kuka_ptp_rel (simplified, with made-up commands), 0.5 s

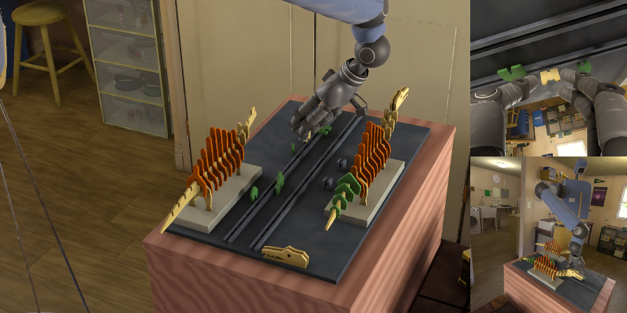R joints 88 21 -122 64 -62 45 -72, 822 -129 48, -42 35 -84, -84 -50 21, 33, tips 0 -29 177, 15 27 178, -15 27 178. Torso joints 840. Base. Camera 284 -1552 927, 20 82 -53, 96 -27 -5

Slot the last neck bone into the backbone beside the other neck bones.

PTP_REL {A1 -0.03, A2 0.02, A3 0.04, A4 0.06, A5 0.02, A6 -0.06, A7 0.05}
GRIP(6.8)
SET_thumb({thumb_x 0.0, thumb_y 7.3, thumb_z -1.8})
SET_index({index_x 0.0, index_y -3.6, index_z -1.5})
SET_middle({middle_x 0.0, middle_y -5.9, middle_z -0.9})
